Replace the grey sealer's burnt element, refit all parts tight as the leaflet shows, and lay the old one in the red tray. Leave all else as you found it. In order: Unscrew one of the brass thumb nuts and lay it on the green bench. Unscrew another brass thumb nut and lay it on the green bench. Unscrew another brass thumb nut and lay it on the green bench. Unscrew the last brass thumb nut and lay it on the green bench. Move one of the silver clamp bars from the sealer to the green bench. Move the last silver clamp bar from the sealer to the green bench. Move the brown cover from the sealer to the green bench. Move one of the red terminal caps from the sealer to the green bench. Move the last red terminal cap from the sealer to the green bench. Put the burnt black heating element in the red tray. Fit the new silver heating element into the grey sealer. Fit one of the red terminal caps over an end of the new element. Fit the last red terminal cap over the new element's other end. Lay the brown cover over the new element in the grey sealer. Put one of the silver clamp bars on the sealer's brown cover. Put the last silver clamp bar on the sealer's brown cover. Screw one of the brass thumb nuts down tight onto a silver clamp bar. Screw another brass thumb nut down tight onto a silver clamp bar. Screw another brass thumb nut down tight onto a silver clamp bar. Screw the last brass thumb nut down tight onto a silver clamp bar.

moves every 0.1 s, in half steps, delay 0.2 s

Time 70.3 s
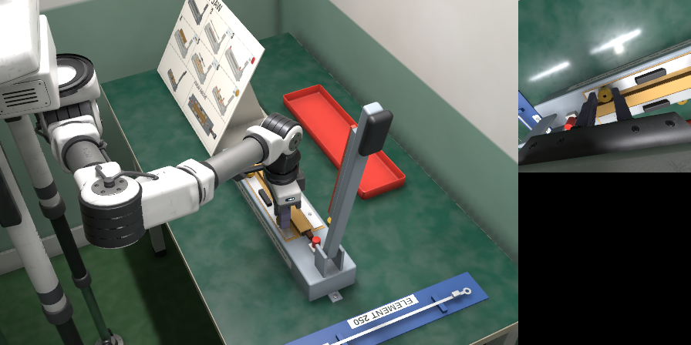C543 R504744471500600500484500599028e441669410

R500500500500618500500
R500500500500618500500
R500500500500618500500
R500500500500618500500e499482504
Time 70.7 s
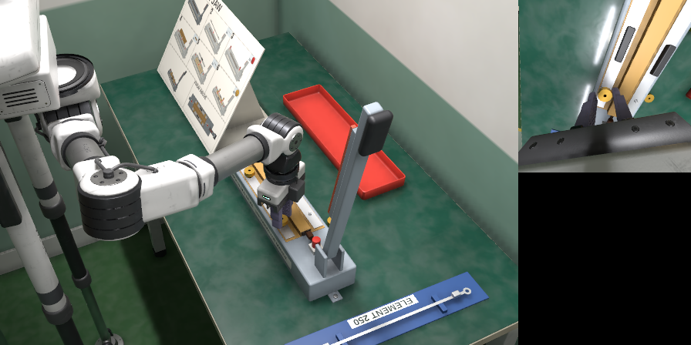C543 R504744471500600500562500578028e441665411

R500500500500618500500
R500500500500618500500
R500500500500612500490
R500500500500580500500
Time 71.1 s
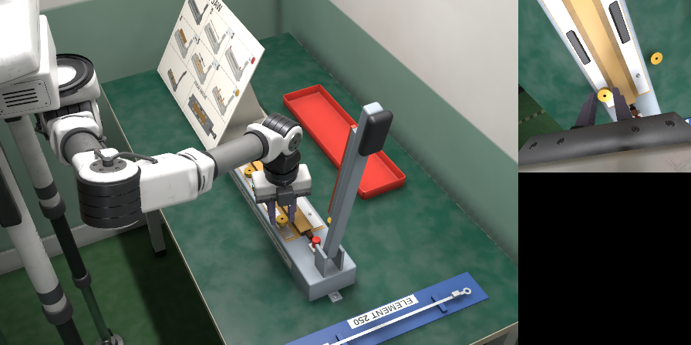C543 R504745471500600500600500507028e441661413

R500500500500540500500
R500500500500514500500
hold
hold
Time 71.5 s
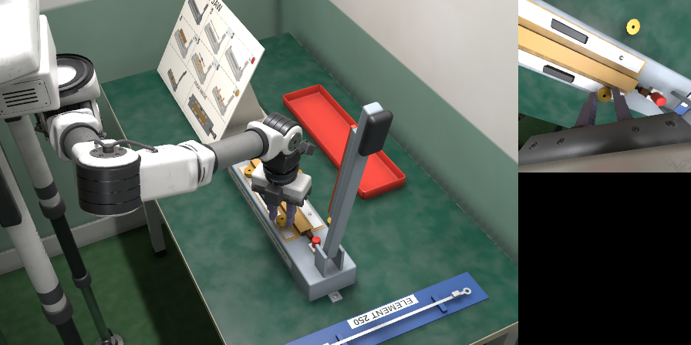C543 R504745471500600500588500452028e441657414

hold
R500500500500500500495
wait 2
R500500500500454500500
R500500500500406500500
R500500500500382500500e499532488
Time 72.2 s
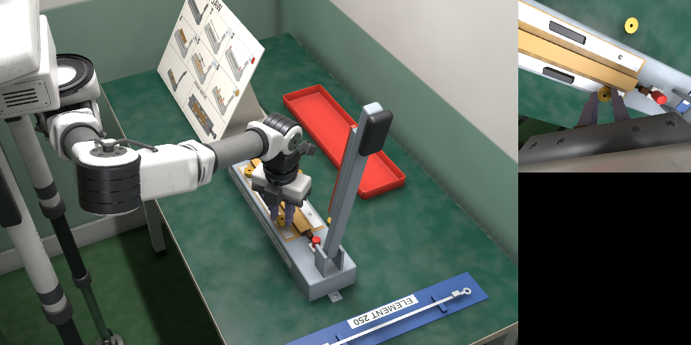C543 R504745471500600500588500452023e441657414

R500500500500382500500
R500500500500380500500
R500500500500380500500
R498500501500380500500
